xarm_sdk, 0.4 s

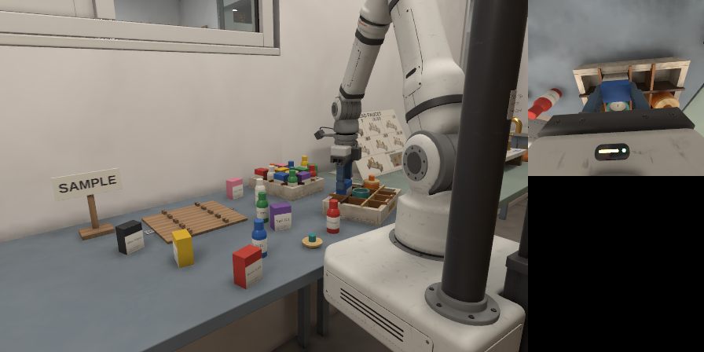R 430 -118 81, 0 1 -100, 43 -90 -1, 47. Base. Camera -288 583 368, 83 -49 -25, -51 -86 -3
arm.set_servo_cartesian([430.1, -118.3, 80.8, -179.7, 0.0, 25.3])
arm.set_gripper_position(363)
base.move(0.0, 0.0, 0.0)

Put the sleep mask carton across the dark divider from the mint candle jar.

arm.set_servo_cartesian([429.4, -118.9, 67.0, -179.7, 0.0, 24.8])
arm.set_gripper_position(456)
base.move(0.1, 0.0, 0.0)
